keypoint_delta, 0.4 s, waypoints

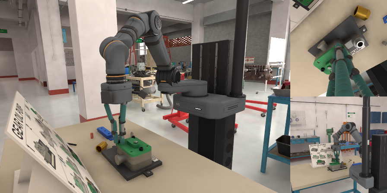R -96 259 565, 0 100 1, -65 -1 76, 11. Base. Camera 1139, -1 19 98, 100 3 0

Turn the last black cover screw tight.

R500500500493500509507500491 B500500500
